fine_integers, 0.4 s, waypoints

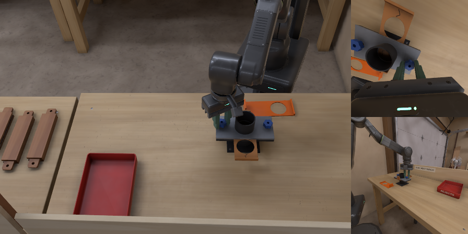R 555 -10 87, 0 1 -100, 76 -64 -1, 25. Base. Camera 1215 213 972, -55 -31 -78, -43 90 -6
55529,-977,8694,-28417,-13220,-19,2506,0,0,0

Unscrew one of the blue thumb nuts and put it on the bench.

55505,-1002,8711,-18866,-25032,48,4,6,-19,0
